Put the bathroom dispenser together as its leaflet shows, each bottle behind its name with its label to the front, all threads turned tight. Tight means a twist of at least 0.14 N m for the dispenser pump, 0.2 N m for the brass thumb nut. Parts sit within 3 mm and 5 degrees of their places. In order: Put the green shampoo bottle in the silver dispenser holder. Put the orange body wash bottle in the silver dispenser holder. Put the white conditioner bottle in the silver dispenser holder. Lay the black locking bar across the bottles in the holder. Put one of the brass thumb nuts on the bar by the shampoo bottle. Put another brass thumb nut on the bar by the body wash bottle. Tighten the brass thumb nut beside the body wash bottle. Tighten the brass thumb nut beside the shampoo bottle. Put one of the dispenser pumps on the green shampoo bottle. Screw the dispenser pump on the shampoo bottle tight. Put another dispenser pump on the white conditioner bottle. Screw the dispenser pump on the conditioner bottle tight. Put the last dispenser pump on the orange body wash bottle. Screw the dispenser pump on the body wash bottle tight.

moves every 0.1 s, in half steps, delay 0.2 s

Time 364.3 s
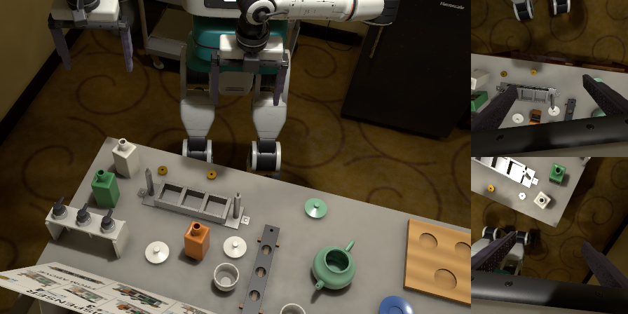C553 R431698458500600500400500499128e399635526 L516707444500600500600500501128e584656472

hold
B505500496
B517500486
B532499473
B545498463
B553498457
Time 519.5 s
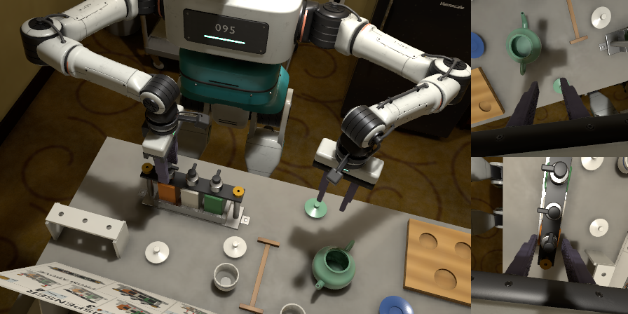C553 R471739416500600500473500404048e407676454 L566733393500600500410500544042e623680440

hold
hold
R501492502500452500500
R500484500500404500500
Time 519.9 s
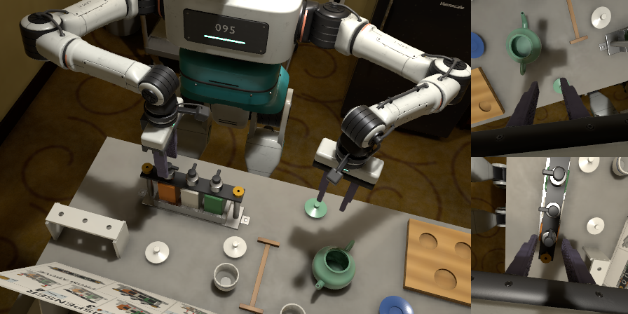C553 R471735416500600500473500404048e407673454 L566733393500600500410500544042e623680440

R500488500500388500500
R500496500500386500500
R500500500500384500500
R500502500500384500500
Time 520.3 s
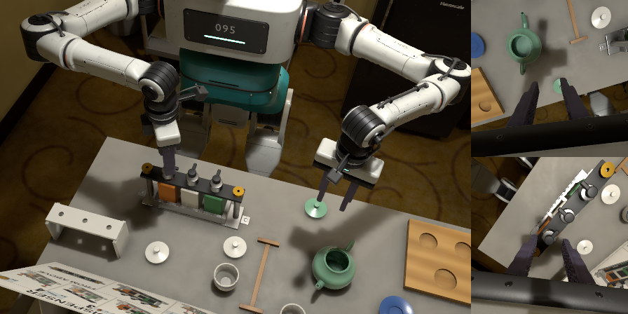C553 R472732416500600500538500408048e407674454 L566733393500600500410500544042e623680440

R500500500499384498500
R500500500500386500500
R499500498500386500500
R502500499500384500500
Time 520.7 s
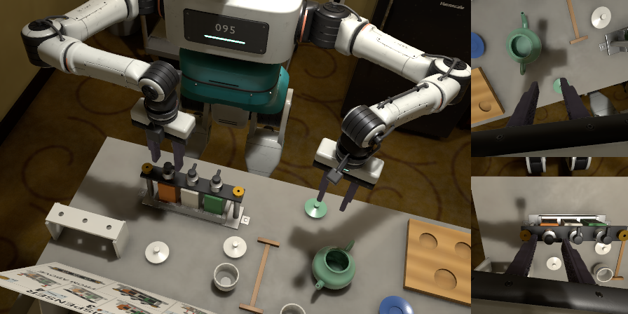C553 R472732416500600500595500470048e407677453 L566733393500600500410500544042e623680440

R500500500500384500500
R500500500500386500500
R500500500500386500500
R500500500500384500500
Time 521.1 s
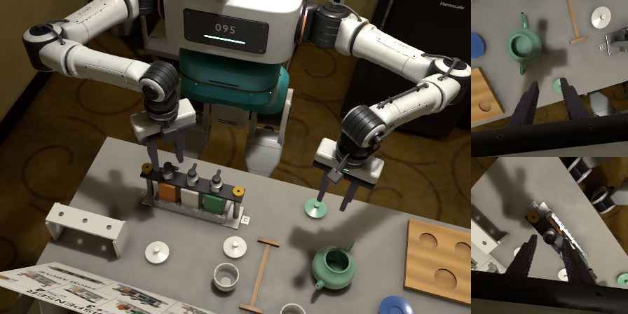C553 R472732416500600500585500553048e408679453 L566733393500600500410500544042e623680440

R500502500500384500500e499490503
R500502500500384500500e498480504
R500498500502386499500
R500500500502386499500
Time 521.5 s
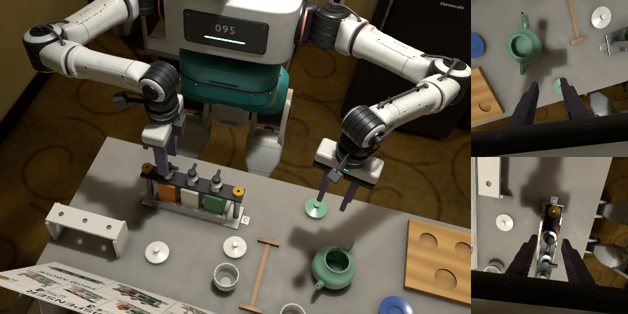C553 R472733416500600500525500597048e408680453 L566733393500600500410500544042e623680440

R500502500500384500500
R500500500500384500500
R501500502500386500500
R500500500500386500500e501486502
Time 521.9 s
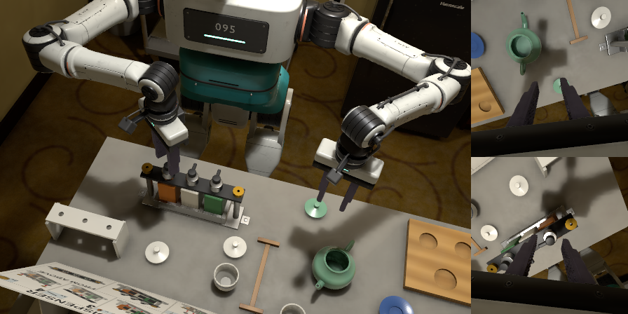C553 R472732416500600500434500575048e408680453 L566733393500600500410500544042e623680440

R500500500500384500500e499474505
R500498500500384500500
R500498500500386500500
R500500500500390500500
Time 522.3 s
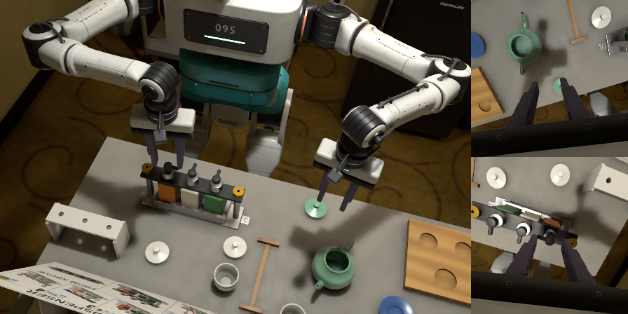C553 R472732416500600500400500498048e407678453 L566733393500600500410500543042e623680440

R500502500500410500500
R500504500500438500500
R500522500500468500500
R500542500
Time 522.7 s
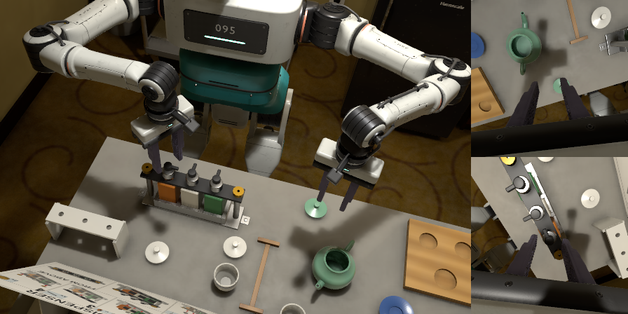C553 R472732416500600500427500432048e408680453 L566733393500600500410500544042e623680440

R500552500
R499548498500500500460
R498530501500500500460
R500508500498500501460
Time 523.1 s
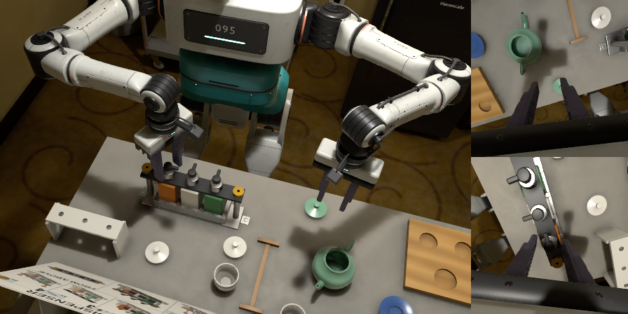C553 R472741416500600501433500426048e407684453 L566733393500600500410500544042e623680440

hold
R500500500500500500500
R500500500502502499469
R500500500500508500500
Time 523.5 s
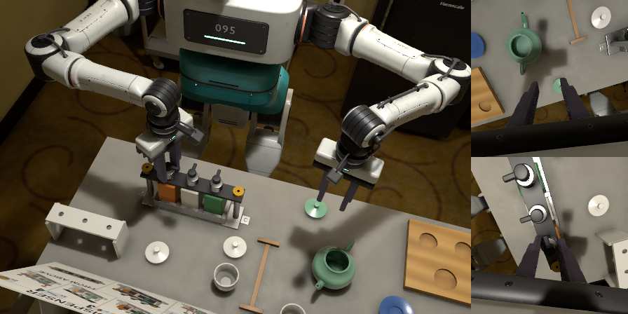C553 R472744416499600500433499425031e407686453 L566733393500600500410500544042e623680440

R500500500500546500500
R500502500500588500500
R500502500500608500500
R500502500500612500500
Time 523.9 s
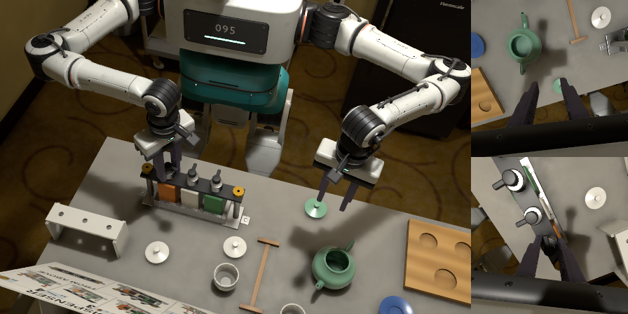C553 R472744416500600500417500444031e407686453 L566733393500600500410500544042e623680440

R500502500499612498500e497492502
R500502500499612498500
R502502499499612498500
R502502499500612500500
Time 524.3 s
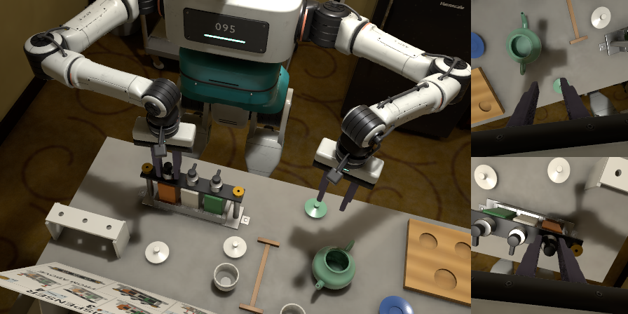C553 R471744416499600500401499513031e407685453 L566733393500600500410500544042e623680440

R502502499499612498500
R502502499499612498500e498492504
R502502499499612498500
R502502499500612500500
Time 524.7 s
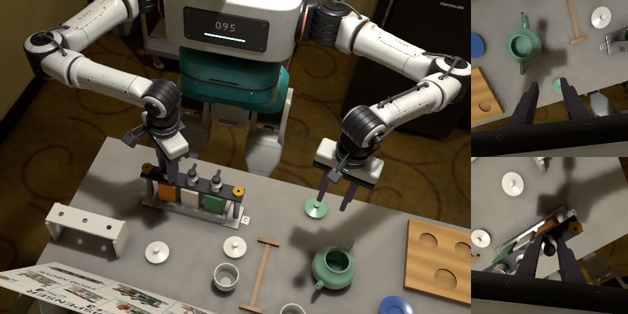C553 R471744416500600500453500588031e407685453 L566733393500600500410500544042e623679440

R502502499498612501500
R502502499497612499500
R500502500497612499500
R500502500500612500500
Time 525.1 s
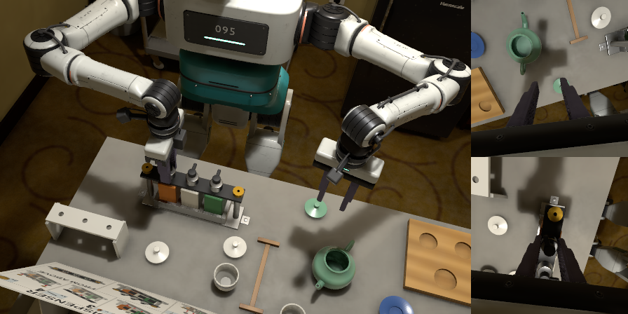C553 R472744416499600501534500594031e407683453 L566733393500600500410500543042e623681440

R501502497500610500500
R501502497498610501500
R499502498498612501500
R499502498498612501500
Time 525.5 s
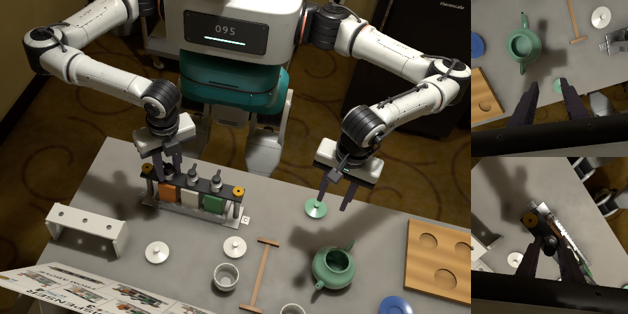C553 R472744416500600501593500538031e406682453 L566733393500600500410500544042e623681439

R499502498498612501500
R499502498500608500500
R499502498500588500500
R499502498498562501500
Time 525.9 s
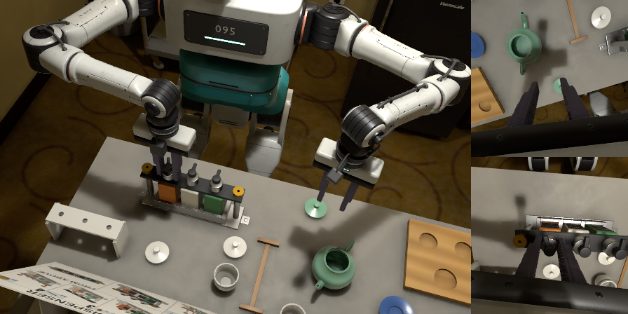C553 R472744417500600500590500457031e406681453 L566733393500600500410500544042e623681439

R499502498498532501500
R500502500500514500500
hold
hold
